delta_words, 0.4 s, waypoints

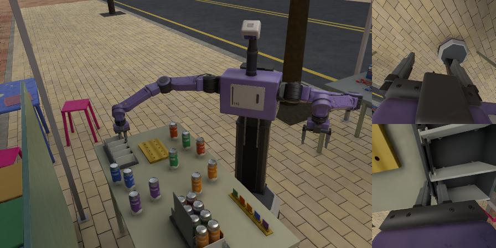R -462 1012 1617, 0 100 0, -90 0 -45, 21. L 578 826 1212, 0 100 0, -92 0 40, 94. Base. Camera 1057, -3 49 87, 100 6 0

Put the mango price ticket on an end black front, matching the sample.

R left 1 up 15 tipaway 0 L right 0 B500500500
